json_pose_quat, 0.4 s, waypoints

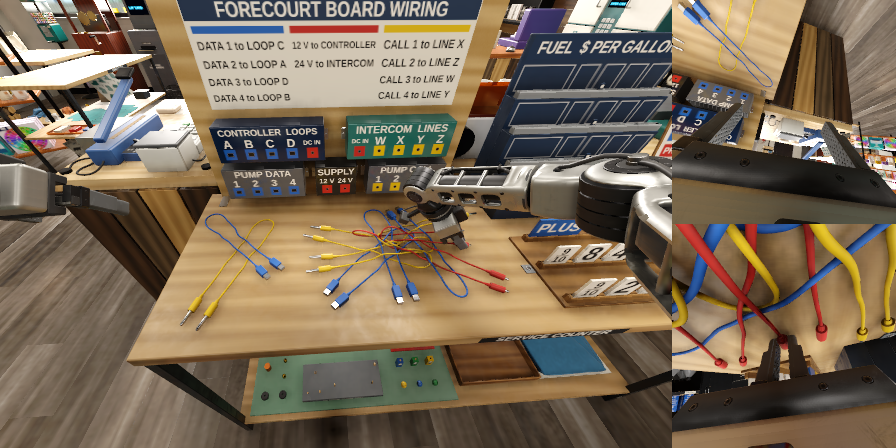R 497 -379 18, -15 -63 -76, 97 -24 0, 13. L 445 330 240, 64 0 -77, 0 100 0, 110. Base. Head -8 43. Camera 122 -11 470, 73 -10 -68, -13 -99 0
{"right": {"position": [0.497, -0.379, 0.018], "rotation": [0.212, 0.740, 0.579, -0.270], "gripper": 0.013}, "left": {"position": [0.445, 0.330, 0.240], "rotation": [0.342, -0.001, 0.940, -0.001], "gripper": 0.110}, "base": [0.000, 0.000, 0.000], "head": [-0.135, 0.750]}

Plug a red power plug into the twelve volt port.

{"right": {"position": [0.497, -0.377, 0.023], "gripper": 0.000}, "head": [-0.135, 0.747]}
